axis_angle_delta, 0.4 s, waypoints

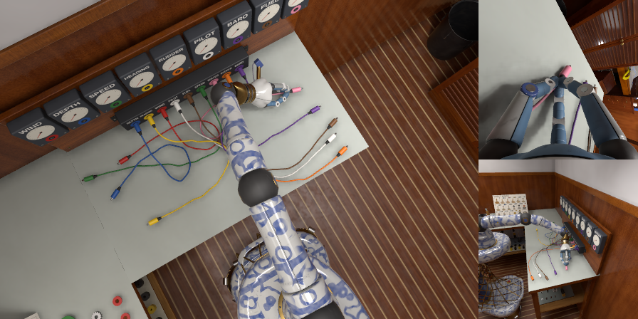R 648 -292 871, -16 -80 -57, -90 -11 42, 0, tips 0 -6 148, 3 3 148, -7 5 148. Base. Camera 342 50 2018, 16 -9 -98, -50 -87 0

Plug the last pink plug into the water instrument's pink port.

position: 0.1 0.0 1.9; rotation: -0.43 0.66 0.61 0.2; gripper: 0.0; thumb: 0.0 1.0 -0.5; index: -1.0 -0.7 -0.7; middle: 1.1 -0.8 -0.7
base: 0.0 0.0 0.0
